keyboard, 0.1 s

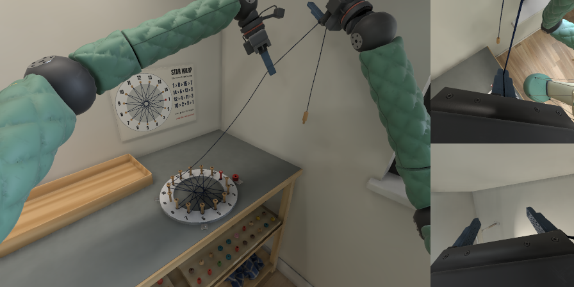R 304 -118 714, -35 -57 74, -25 82 52, 100. L 178 104 685, 50 87 -5, -10 0 -99, 0. Base. Head -6 28. Camera 549, 0 47 88, 100 0 0

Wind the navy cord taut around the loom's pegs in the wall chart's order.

R> a1 f1 w1 x1 L> a5 f12 w4
